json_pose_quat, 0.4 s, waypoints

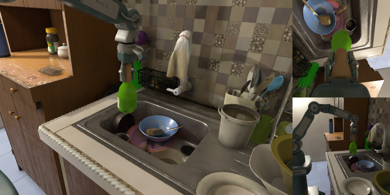R 564 -29 178, -1 0 -100, -98 20 1, 32. Base. Camera 61 -478 420, 73 52 -43, 59 -80 4
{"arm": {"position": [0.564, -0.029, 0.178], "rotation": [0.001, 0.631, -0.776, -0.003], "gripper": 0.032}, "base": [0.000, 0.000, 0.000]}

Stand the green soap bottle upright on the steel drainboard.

{"arm": {"position": [0.535, -0.125, 0.178], "rotation": [0.001, 0.748, -0.663, -0.004], "gripper": 0.022}}
